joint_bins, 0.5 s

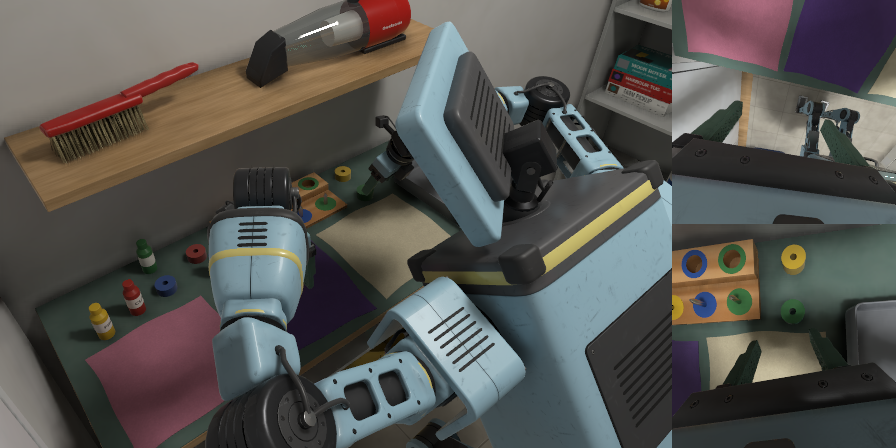R joints 142 30 -94 107 -105 79 -110, 595 -81 82, 45 8 -89, 16 -99 -1, 68. L joints 59 121 12 126 -46 96 -144, 333 371 231, 0 0 -100, 0 -100 0, 110. Torso joints 191. Base. Camera -160 636 881, 59 -46 -67, -62 -78 -1

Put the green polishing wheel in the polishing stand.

123 136 125 128 116 117 120 158 128 128 128 128 128 128 128 255 128 128 128 128
